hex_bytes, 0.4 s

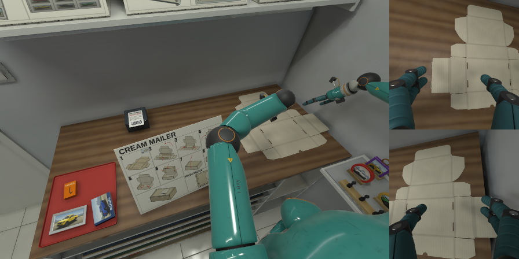R 643 609 720, -30 85 43, 93 16 33, 104, tips 0 -62 146, 12 59 147, -12 59 147. L 317 599 581, 3 89 45, 95 -16 26, 103, tips 0 60 146, 12 -60 147, -12 -60 147. Base. Camera 1605, 1 76 65, 100 -1 0

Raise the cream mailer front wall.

90393193F8238EA7F455D80086F8038007978008007948009658A29F879893680854B8007A1802800869801800869801800800800
